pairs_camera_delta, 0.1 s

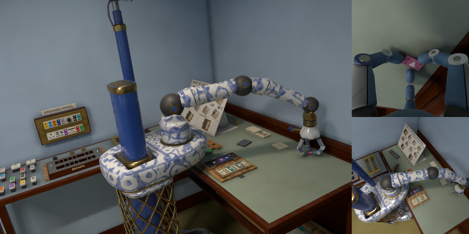R 655 178 1480, 13 93 33, 95 -22 24, 31, tips 0 -23 133, 21 12 133, -20 11 132. Base. Camera 760, -13 -93 -34

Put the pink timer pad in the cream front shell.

position x=+0 y=+0 z=+0 grip=-9 thumb thumb_x=+0 thumb_y=+5 thumb_z=+0 index index_x=-4 index_y=-3 index_z=+0 middle middle_x=+4 middle_y=-2 middle_z=+0
